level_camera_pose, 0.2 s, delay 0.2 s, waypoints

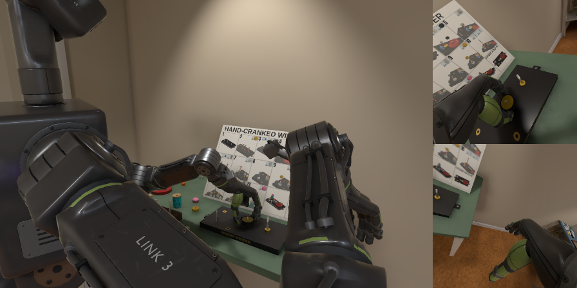R 214 297 439, -1 100 0, 84 1 54, 96, tips 15 -12 123, 21 106 124, 4 106 125, -13 107 122, -28 104 102. L 90 426 756, 9 99 -9, -90 4 -44, 32, tips 14 -22 124, 24 -71 125, 6 -69 125, -10 -43 56, -22 -42 51. Base. Camera 1264, 0 24 97, 100 1 0
R554574360499600500584501554096t500500500i500500500m500500500r500500500l500500500 L522607439509599491410504456032t500500500i500500500m500500500r500500500l500500500 B500500500

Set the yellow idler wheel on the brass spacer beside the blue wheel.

R553574360500600500584500554096 L522607439508599491410504456034t500502500i500498500m500498500r500501500l501501501
